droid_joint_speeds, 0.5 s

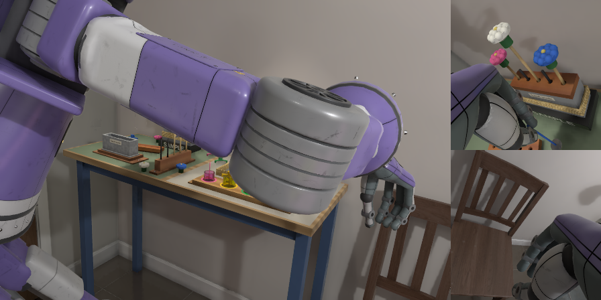R joints 94 56 -74 103 -131 61 -133, 580 -224 136, 0 0 -100, 99 10 0, 16, tips 15 32 124, 21 62 125, 4 62 125, -13 63 122. L joints 78 94 -65 93 53 -75 97, 384 640 156, 0 0 -100, -5 -100 0, 1, tips 15 -38 124, 21 -52 125, 4 -55 125, -13 -48 122. Torso joints 392. Base. Camera 101 -684 418, 34 90 -27, 94 -33 7

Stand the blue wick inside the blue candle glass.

[0.00, 0.00, 0.00, 0.00, 0.00, 0.00, 0.00, 0.84, 0.000, 0.000, 0.000, 0.000, 0.000, 0.000, 0.000, 0.000, 0.000, 0.000, 0.000, 0.000, 0.15, -0.36, 0.23, 0.03, -0.15, -0.12, -0.50, 0.99, 0.000, 0.000, 0.000, 0.000, 0.000, 0.000, 0.000, 0.000, 0.000, 0.000, 0.000, 0.000, 0.000, 0.000, 0.000, 0.000]
